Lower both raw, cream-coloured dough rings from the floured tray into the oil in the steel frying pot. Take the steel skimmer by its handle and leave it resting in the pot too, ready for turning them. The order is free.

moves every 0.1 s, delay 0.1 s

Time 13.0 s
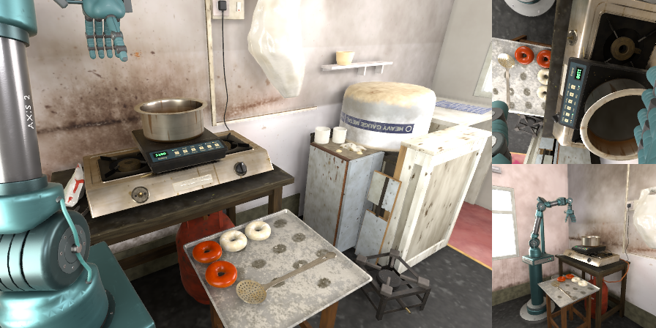C526 R410515452500600500434500575126t500424645i535574647m512574647r488574647l465574647

hold
R504503499500503500500t500503500i500496500m500496500r500496500l500496500
R511508497500508500500t500507500i500493500m500493500r500493500l500493500
R519515495500514500500t500510500i500491500m500491500r500491500l500491500
R525520494500518500500t500510499i500490499m500490499r500490499l500490499
R530523493500521500500t500509499i500490499m500490499r500490499l500490499
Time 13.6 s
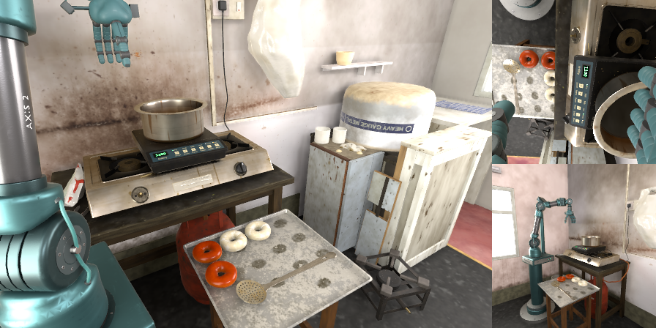C526 R414518451500600500442500582117t500431645i535566647m512566647r488566647l465566647

R531523493500523500500t500508500i500490500m500490500r500490500l500490500
R531523493500523500500t500507499i500490500m500490500r500490500l500490500
R531524493500523500500t500507499i500489500m500489500r500489500l500489500
R531524493500523500500t500507499i500488500m500488500r500488500l500488500
R530524493500522500500t500508500i500489500m500489500r500489500l500489500
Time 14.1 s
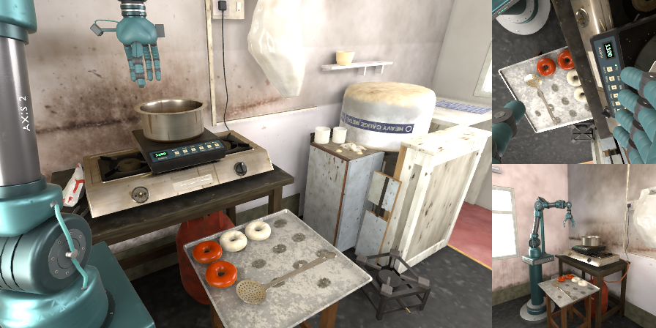C526 R432531447500600500483500598088t500443645i535548646m512548646r488548646l465548646

R530524493500522500500t500509500i500489500m500489500r500489500l500489500
R531523492500522500500t500510500i500495500m500495500r500495500l500495500
R531523493500523499500t500511500i500495500m500495500r500495500l500495500
R530523493500523499500t500511500i500496500m500496500r500496500l500496500
R530524493500522500500t500511500
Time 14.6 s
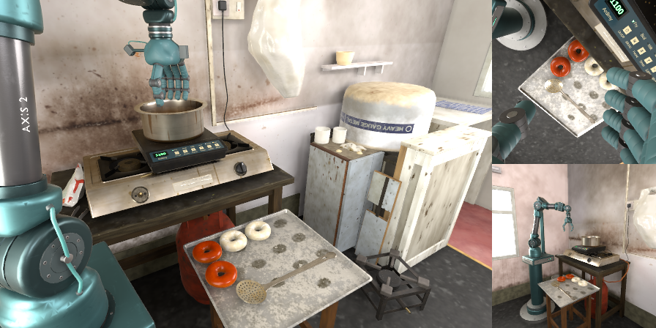C526 R446542444499600500519500598067t500452645i535537647m512537647r488537647l465537647

R531524493500522500500t500501500i500499500m500499500r500499500l500499500
R531524493500522499500t500508499i500495500m500495500r500495500l500495500
R530525493500523499500t500501500i500499500m500499500r500499500l500499500
R530525494500523500500t500505500
R530526495500522500500t500508499i500498500m500498500r500498500l500498500
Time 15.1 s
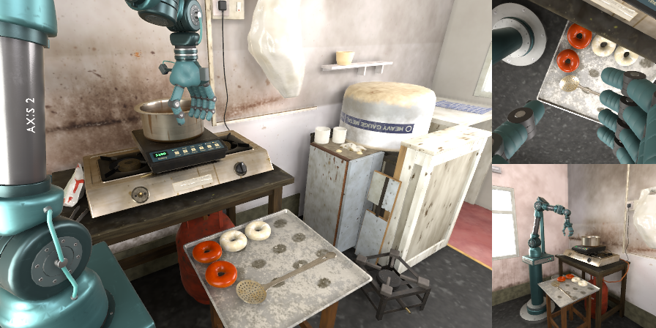C526 R463556440499600500560501580054t500461644i535533647m512533647r488533647l465533647

R530527496500522499500t500503500i500501500m500501500r500501500l500501500
R529529497500523499500t500501500
R529529498500523499500
R530530498500522500500
R529531498500522500500
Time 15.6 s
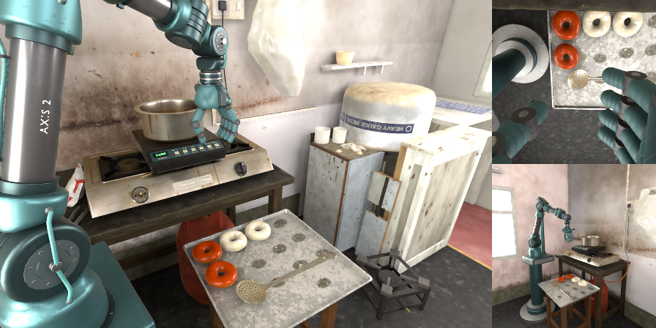C526 R479571439500600500587501550051t500464644i535534647m512534647r488534647l465534647

R528532500500522500500
R528534502500523499500
R529536503500523499500
R528537504500523499500
R527538505500522500500
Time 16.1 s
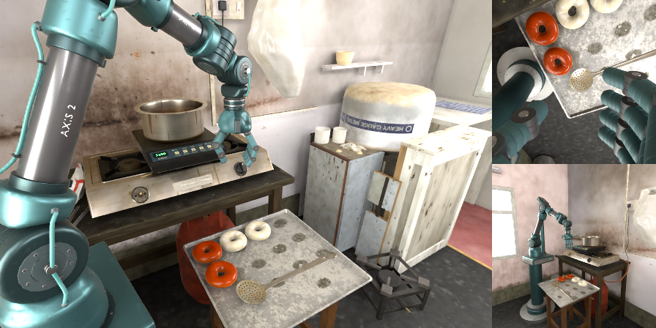C526 R494588439499600500599501512051t500464644i535534647m512534647r488534647l465534647

R525541508500522500500
R525544510500523499500
R523545513501523499500
R523548515501523499500
R521549517500522500500
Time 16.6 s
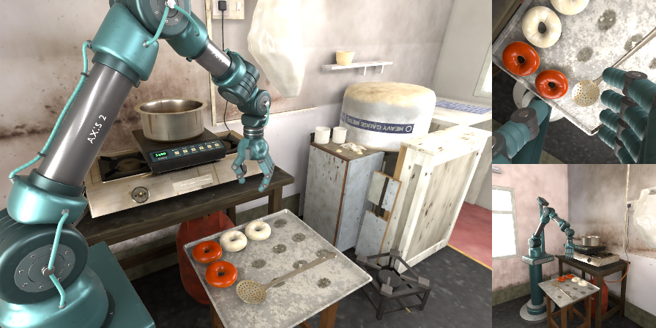C526 R505608444499600500597501475051t500464644i535534647m512534647r488534647l465534647

R518552519500521500500
R515553520500521499500
R513553521500521499500
R511553521500520499500
R509554521501520499500
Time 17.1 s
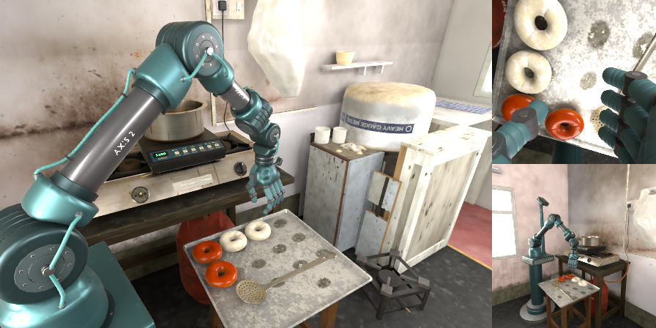C526 R515637455499600499578500437051t500464644i535534647m512534647r488534647l465534647

R507554521501520499500
R507553521500519500500
R505547518500517500500
R504537514501513499500
R502521508501508499500
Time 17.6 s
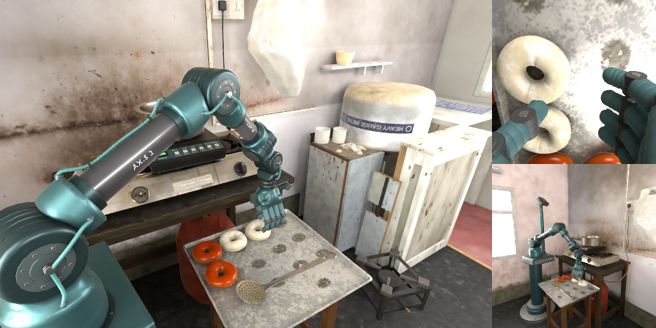C526 R518663465499600499553500415051t500464644i535534647m512534647r488534647l465534647

R501509503
hold
hold
hold
R496508504
R493516508
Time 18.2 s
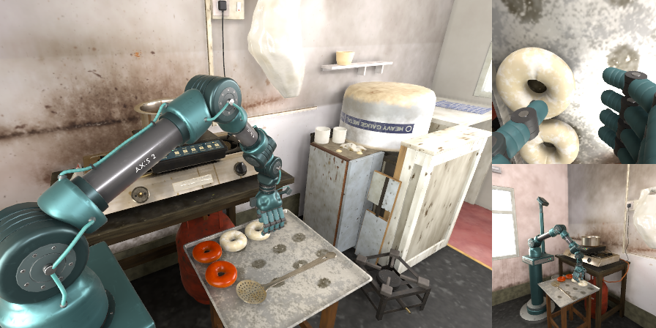C526 R519667466500600500549500413051t500464644i535534647m512534647r488534647l465534647

R492523508
R495524505
R498522502
R500517501
R500514500
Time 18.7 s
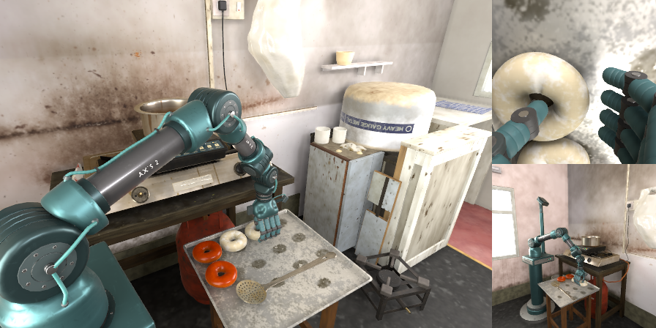C526 R516678469500600500549500413051t500464644i535534647m512534647r488534647l465534647

R499513500
R500508500
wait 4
R500500500t500502500i500499500m500498500r500498500l500498500
Rt500505500i500495500m500495500r500495500l500495500
Rt500509500i500492500m500492500r500492500l500492500
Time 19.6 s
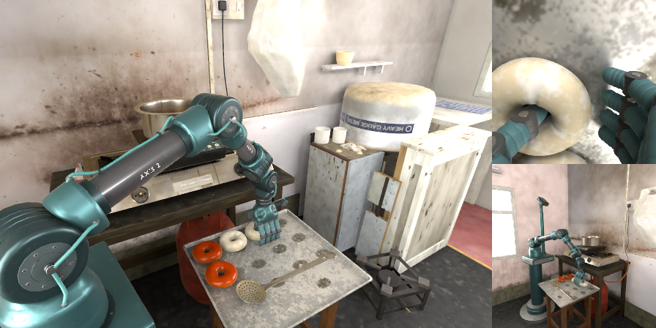C526 R516682469500600500549500413051t500464644i535534646m512534647r488534647l465534647

Rt500511500i500489500m500489500r500489500l500489500
Rt500512500i500488500m500488500r500488500l500488500
Rt500512500i500488500m500489500r500489500l500489500
Rt500502500i500500499m500499500r500499500l500499500
Rt500503499i500501500m500499499r500499499l500500499
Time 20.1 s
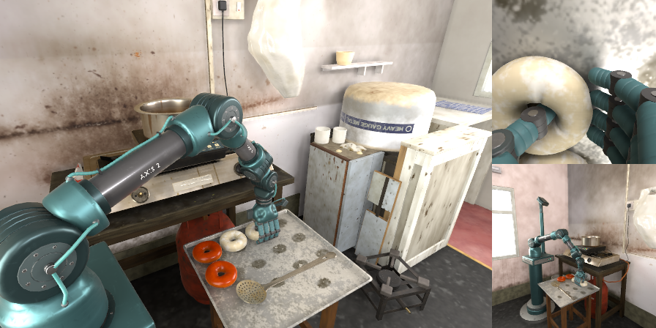C526 R516682469500600500549500413028t500475645i535519647m512521647r488521647l465519647

R500499500t500504499i500501500m500498499r500498499l500500499
R500493500l500499500
R501486499
R502481497i500499500
R503478494
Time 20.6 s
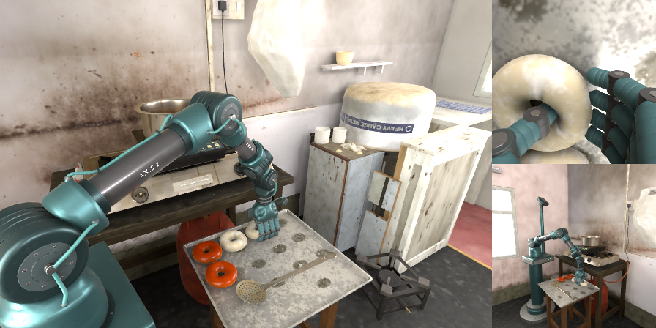C526 R516679469500600500549500413026t500476645i535519646m512521647r488521647l465519646

R506473489
R509469485
R509472484
R507480488
R503490493
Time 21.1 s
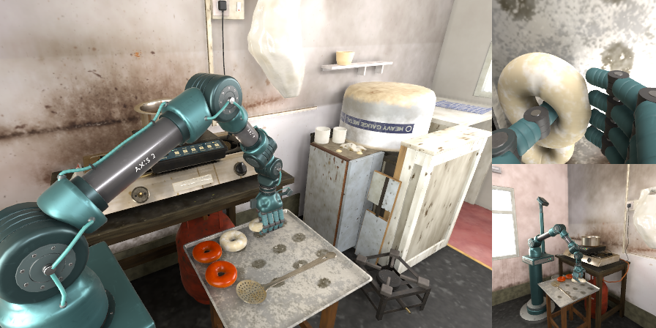C526 R519666463500600500549500413026t500477645i535519646m512520647r488520647l465519646

hold
hold
hold
hold
R501487498500502500500
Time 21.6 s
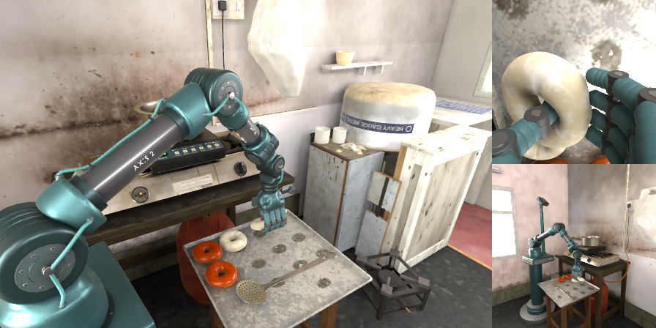C526 R520663461500600500549500413025t500477645i535519646m512520647r488520647l465519646

R502473496501504499500
R503457493501506499500
R502448491501508499500
R502442491502508499500
R501441493502508499500
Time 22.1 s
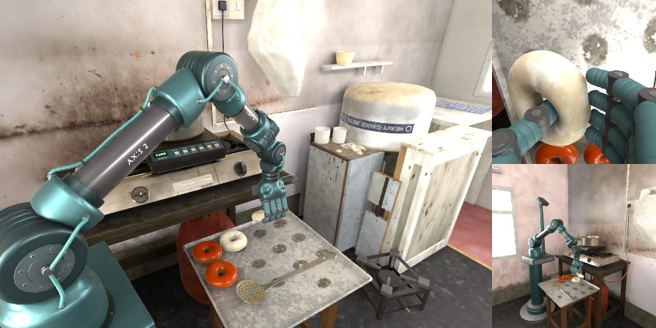C526 R521648459501600501542501409025t500477645i535519646m512520647r488520647l465519646

R499442495501508499500
R497441496501507499500
R495441497502506499500
R494441499502506499500
R492441501502506499500
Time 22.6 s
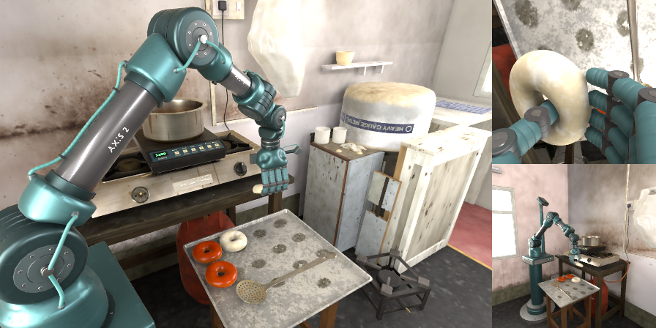C526 R520618456504600505530503405025t500477645i535519646m512520647r488520647l465519646

R491441503502506500500
R490442503502505500500
R489443504501505499500
R487442506502505499500
R485444508502504499500
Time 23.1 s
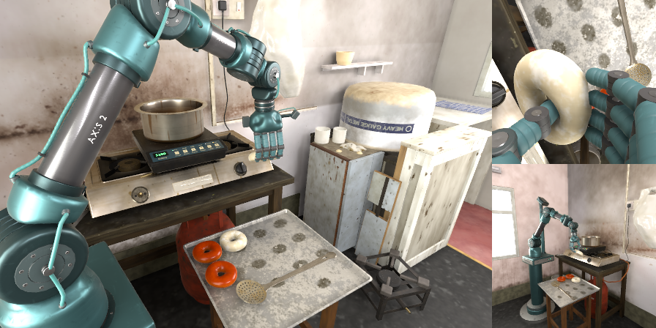C526 R515587457506600507520506402024t500477645i535519646m512520647r488520647l465519646

R481446510502503500500
R477448514502503500500
R473452518503503500500
R469455521503502499500
R466460524503501500500
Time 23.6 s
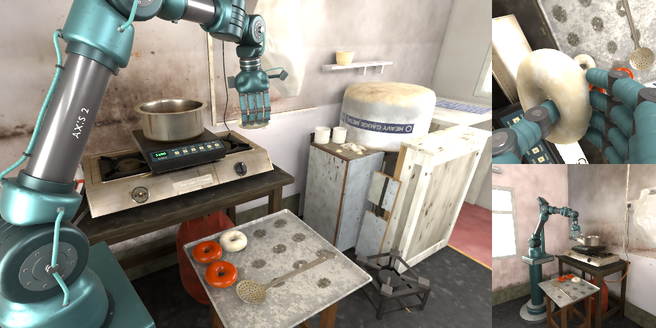C526 R505560463508599511514510401024t500477645i535519646m512520647r488520647l465519646

R463464527503500500500
R460471530503499500500
R457476533504499500500
R456481534504498501500
R455486535503498501500
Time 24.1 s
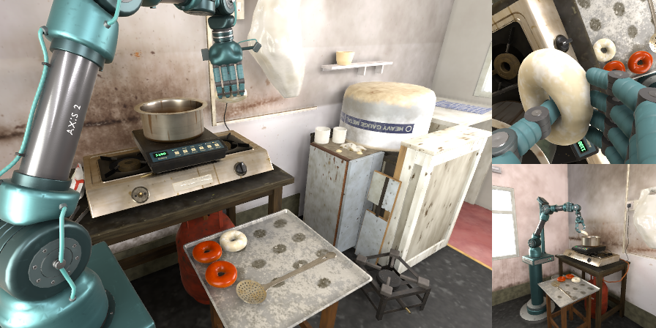C526 R487544476509598516514514402024t500477645i535519646m512520647r488520647l465519646

R455491536503497501500
R455494537503497501500
R456496536503497501500
R455499537503497501500
R454500537503497501500
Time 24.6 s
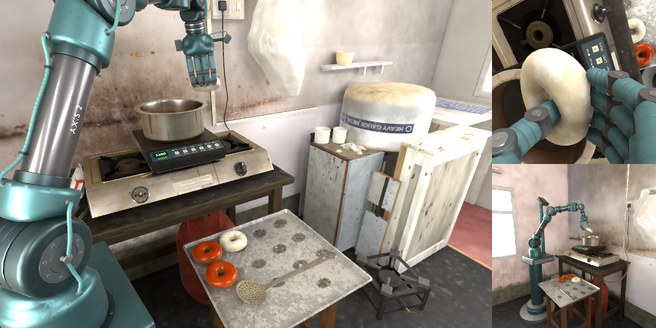C526 R464538494507597521518520404024t500477645i535519646m512520647r488520647l465519646

R455503537503498502500
R457512535
R462523532502499502500
R473538526499499502500
R487547518496500501500
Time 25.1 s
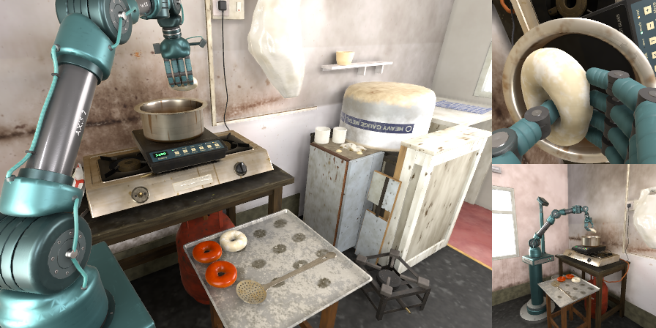C526 R441541512504597525520524405024t500477645i535519646m512520647r488520646l465519646

R496546511495500501500
R501538506496500501500
R504531503496500501500
R503527502496500500500
R503524502497500500500
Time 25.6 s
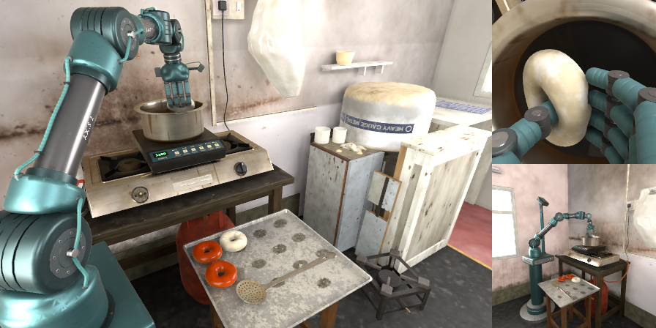C526 R436563519502598518520517404024t500477645i535519646m512520647r488520646l465519646

R502521502497500500500
R502514501t500498499i500504500m500503500r500503500l500504500
Rt500491500i500510500m500509500r500509500l500510500
Rt500487500i500514500m500513500r500513500l500514500
Rt500488500i500512500m500511500r500511500l500512500
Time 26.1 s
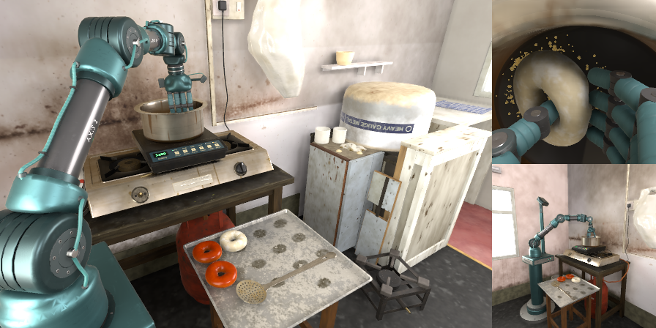C526 R437572520502599514520513403029t500476644i535522646m512523647r488523647l465522646

Ri500507500r500507500
hold
hold
hold
hold
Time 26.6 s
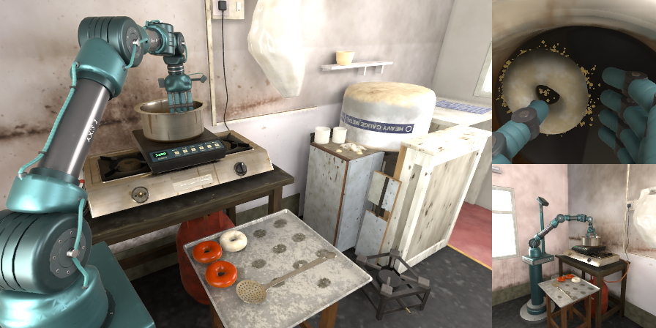C526 R437572520502599514521513403051t500465644i535534646m512533647r488534647l465534646

hold
R500498500
R500488498501500500500
R499476495502500500500
R499460492504500500500
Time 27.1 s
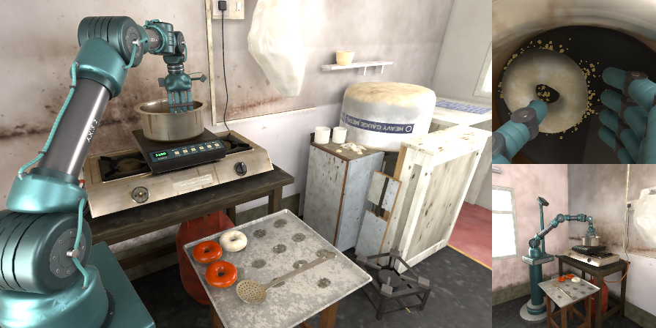C526 R437571520502599514521513403051t500464644i535534646m512534647r488534647l465534646

R501451489505500499500
R508451480504500499500
R515461471503501499500
R525477462501501499500
R531491457499501499500
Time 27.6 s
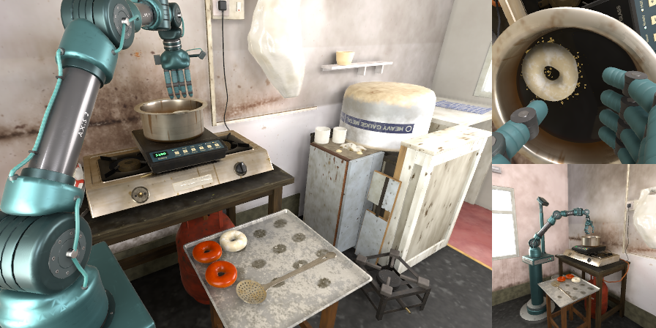C526 R440549512503598521520520404051t500464644i535534646m512534647r488534647l465534646

R535501455497501499500
R536502454497502499500
R536503455498502499500
R535503454498502499500
R535506455497502499500
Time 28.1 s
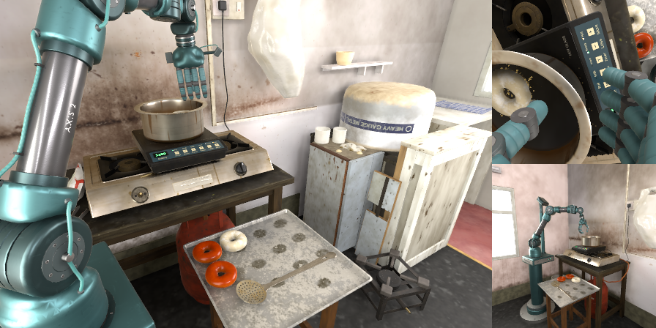C526 R456547491505598519519517403051t500464644i535534646m512534647r488534647l465534646

R535510456497503499500
R534514458497503500500
R533518458497502500500
R533524460497501500500
R531530462497501499500
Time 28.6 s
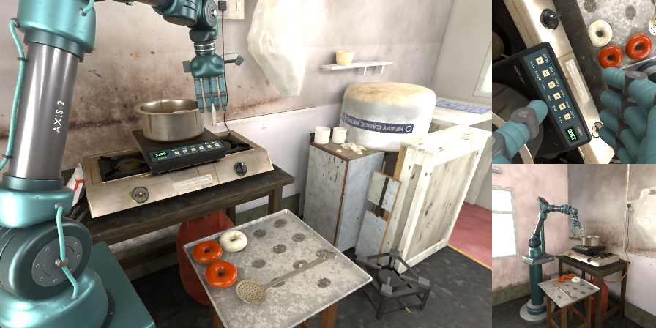C526 R475553467506599514514513402051t500464644i535534646m512534647r488534647l465534646

R528536466497500500500
R525541469497499500500
R522546474497499500500
R518549480497498500500
R515553484497497500500
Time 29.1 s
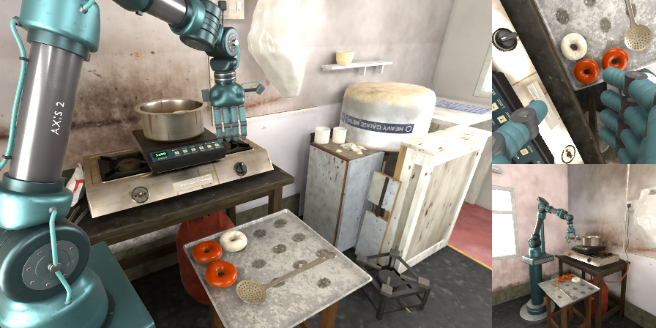C526 R489572450506599510515509402051t500464644i535534646m512534647r488534647l465534646

R512555487497496500500
R509555491498496500500
R506556495498495501500
R505557497498495501500
R504557498498495501500
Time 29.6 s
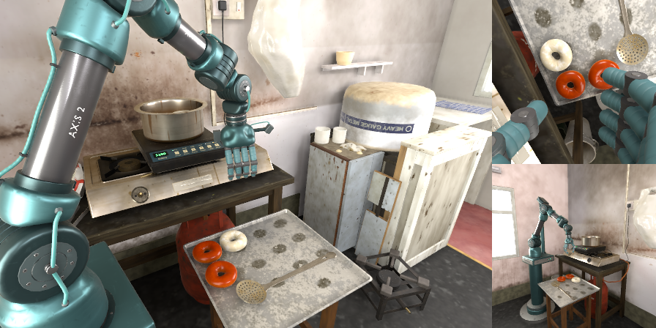C526 R495600444505600506522504403051t500464644i535534646m512534647r488534647l465534646

R503557500499494500500
R501557502499494500500
R500557504499493501500
R500558506499493501500
R499556508499493501500
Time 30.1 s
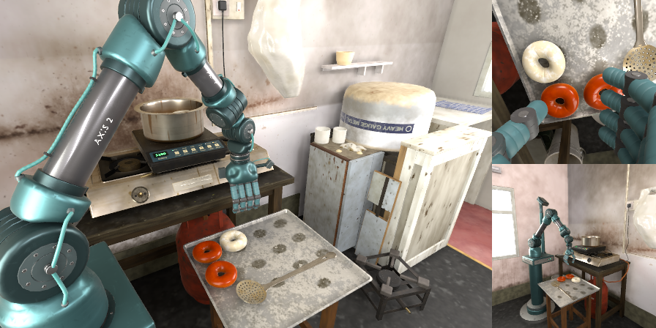C526 R497627444503600503531502405051t500464644i535534646m512534647r488534647l465534646

R497556510499492501500
R496555511499492501500
R496553512499492500500
R497543510499493500500
R498531507499495500500
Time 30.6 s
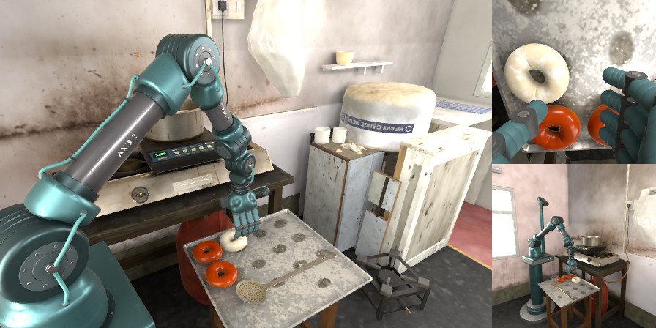C526 R495659449500600501545500411051t500464644i535534646m512534647r488534647l465534646

R499516503
hold
R500500500
R500500500
hold
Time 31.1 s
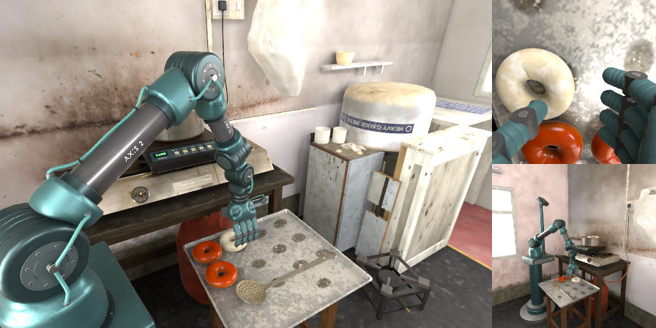C526 R495667451500600500549499413051t500464644i535534646m512534647r488534647l465534646

R498504503
R493511507
R491518508
R494522506
R497522503
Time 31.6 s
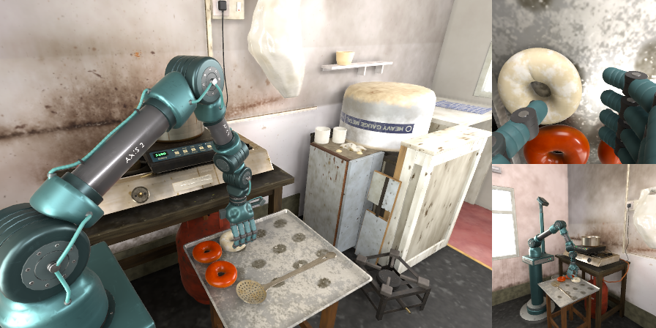C526 R492671453500600500549500413051t500464644i535534646m512534647r488534647l465534646

R499518501
R500515500
R500513500
R500511499
hold
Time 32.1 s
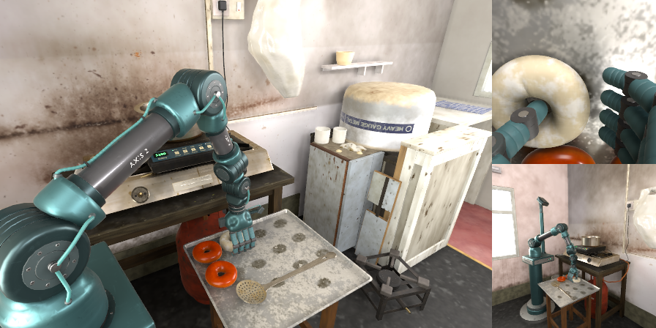C526 R492681454500600500549499413051t500464644i535534646m512534647r488534647l465534646

hold
hold
Rt500503500i500497500m500496500r500497500l500497500
Rt500507500i500493500m500493500r500493500l500493500
Rt500510500i500490500m500490500r500490500l500490500
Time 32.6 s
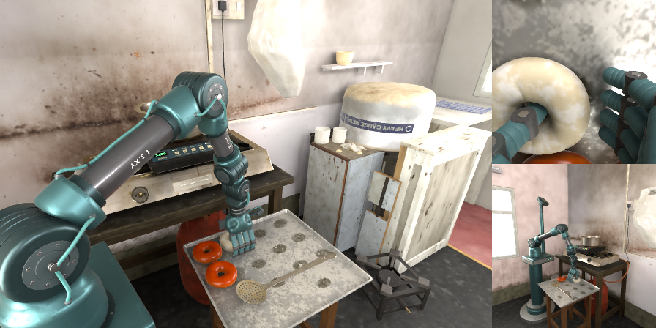C526 R492682454500600500549500413051t500464644i535533646m512533647r488533647l465534646

Rt500512500i500489500m500489500r500489500l500489500
Rt500512500i500489500m500489500r500488500l500488500
Rt500512500i500494500m500495500r500495500l500490500
Rt500506500i500495500m500494500r500494500l500495500
Rt500503499i500499500m500497499r500497499l500499500
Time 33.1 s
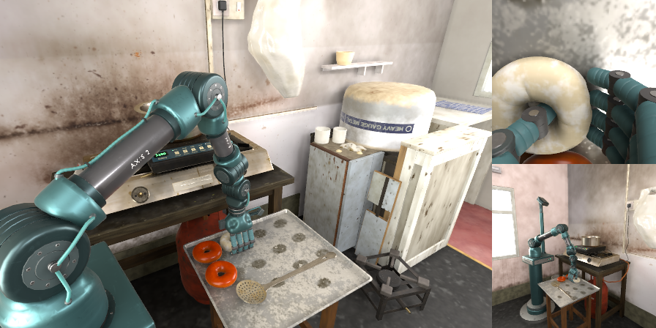C526 R492682454500600500549500413028t500475645i535519647m512521647r488521647l465518647

R500497500t500503499i500499500m500496499r500496499
R500490500i500499500l500499500
R501483499l500499500
R502480497
R504476493
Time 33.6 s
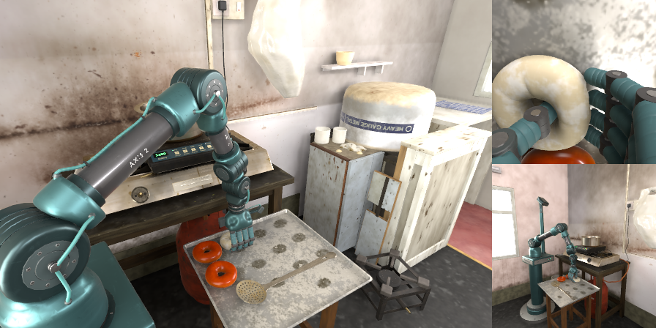C526 R492678454500600500549500413025t500476645i535517647m512520647r488520647l465516647

R506470488
R508470486
R506475488
R504485492
R502493496
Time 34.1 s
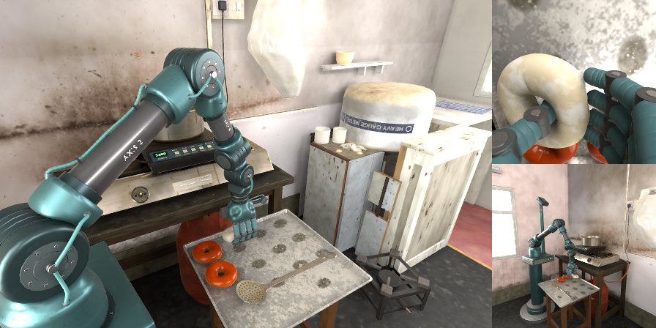C526 R495666449501600500549500413025t500476645i535517647m512519647r488519647l465516647

hold
hold
R501488499500496500500
R502474497501493500500
R503457494502489499500
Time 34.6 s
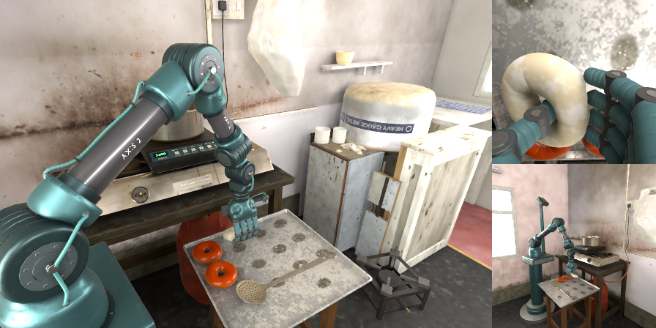C526 R495662447500600500550499414024t500476645i535517647m512519647r488519647l465516647

R503448491501486499500
R503443492501485499500
R502443493501485499500
R500442495501484499500
R499442496501483499500
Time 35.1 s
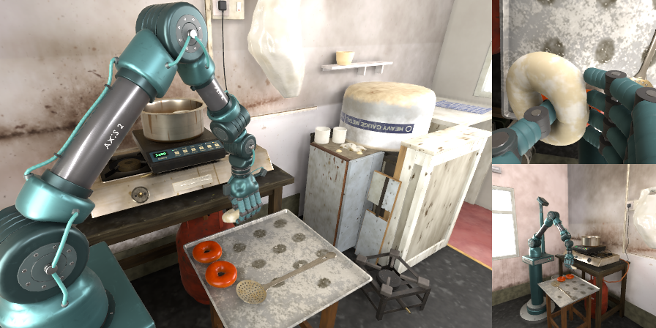C526 R497639444502600502567501426024t500476645i535517647m512519647r488519647l465516647

R498441498501482498500
R496442501500482498500
R494441503500482498500
R494442504500482498500
R494443504501481498500
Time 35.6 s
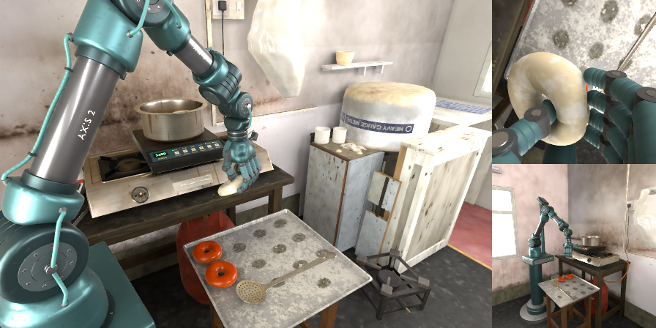C526 R496609443504600505587499450024t500477645i535517647m512519647r488519647l465516647

R493444506501481498500
R491446507500481498500
R489450509500480498500
R488454510500480498500
R487458512501480498500
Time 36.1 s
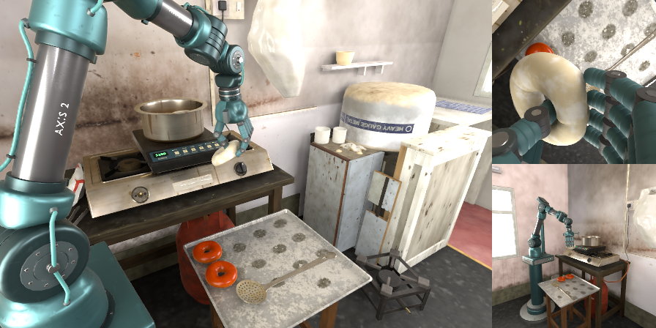C526 R492580446506600508598495482024t500477645i535517647m512519647r488519647l465516647

R486462514501481498500
R485465515500481498500
R483467517500480498500
R482470518500480498500
R482474519500480498500
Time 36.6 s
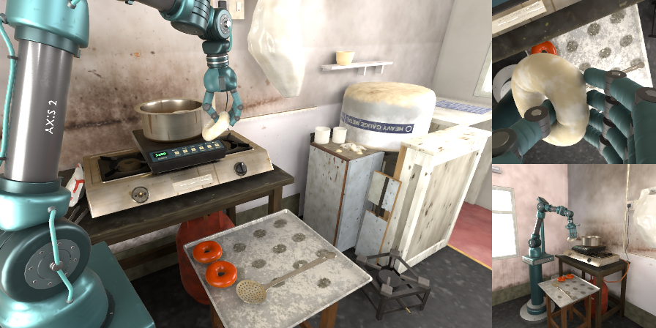C526 R483557453507599511597491521023t500477645i535517647m512519647r488518647l465516647

R481476521501480498500
R479479522501480498500
R479481523501481498500
R478484524500481498500
R477485525500480497500
